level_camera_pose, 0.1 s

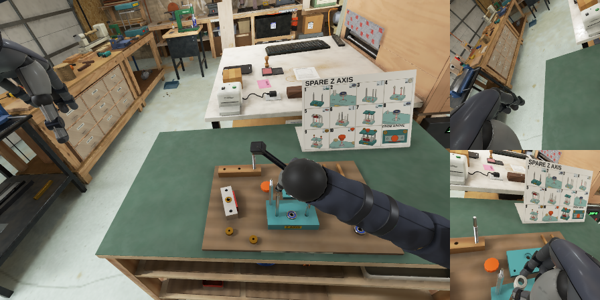R 96 462 377, -29 93 24, 63 0 78, 7, tips 15 31 124, 15 62 126, 7 43 67, -10 42 59, -22 40 54. L -288 149 300, 0 100 0, 44 0 -90, 96, tips 15 12 123, 21 -106 124, 4 -106 125, -13 -107 122, -28 -104 102. Base. Camera 646, -9 64 76, 99 13 0
R524616344471593524563500578007t500500500i500500500m500500500r500500500l500500500 L428537325500600500544500410096t500500500i500500500m500500500r500500500l500500500 B500500500

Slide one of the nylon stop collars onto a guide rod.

R522617342471593524564500577000t501504499i501496499l501500499
